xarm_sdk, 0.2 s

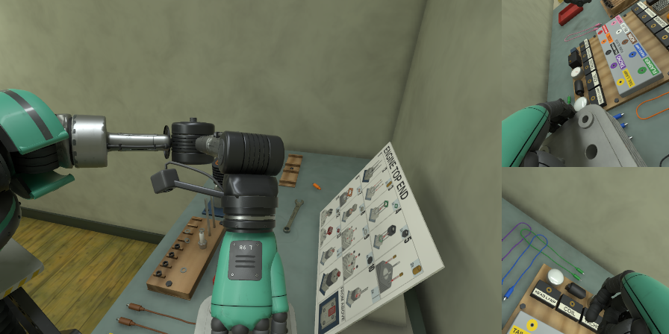R 505 -129 276, -1 -1 -100, 98 17 -1, 10, tips 18 29 106, 18 65 108, 7 43 74, -10 40 66, -22 39 59. L 527 163 234, 1 0 -100, -46 89 0, 96, tips 17 12 122, 21 -117 116, 4 -116 120, -12 -116 116, -27 -108 100. Base. Camera 645 5 582, -45 75 -49, 86 51 -1
right.set_servo_cartesian([504.6, -129.2, 275.8, -179.4, 0.5, 100.0])
right.set_gripper_position(84)
right.move_thumb(17.6, 29.3, 106.4)
right.move_index(17.7, 64.7, 107.5)
right.move_middle(6.6, 43.0, 74.0)
right.move_ring(-10.0, 40.1, 66.1)
right.move_little(-21.5, 38.7, 59.5)
left.set_servo_cartesian([527.0, 163.3, 234.3, -179.9, 0.5, -152.5])
left.set_gripper_position(850)
left.move_thumb(16.6, 12.3, 121.8)
left.move_index(20.8, -117.2, 115.7)
left.move_middle(4.2, -116.3, 120.0)
left.move_ring(-12.2, -116.0, 116.5)
left.move_little(-27.5, -108.2, 99.5)
base.move(0.0, 0.0, 0.0)

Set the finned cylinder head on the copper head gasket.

right.set_servo_cartesian([503.6, -129.7, 276.0, -179.5, 0.5, 100.0])
right.set_gripper_position(81)
right.move_thumb(17.6, 29.2, 106.4)
right.move_index(17.7, 64.5, 107.5)
right.move_middle(6.5, 43.1, 74.1)
right.move_ring(-10.1, 40.2, 66.1)
right.move_little(-21.1, 39.2, 59.1)
left.set_servo_cartesian([502.6, 157.9, 259.9, -179.9, 1.0, -159.5])
left.move_thumb(13.2, -35.9, 120.8)
left.move_index(21.1, -90.3, 122.7)
left.move_middle(4.4, -91.7, 123.5)
left.move_ring(-11.2, -101.2, 121.2)
left.move_little(-28.6, -110.9, 97.0)
base.move(0.0, -0.1, 0.0)
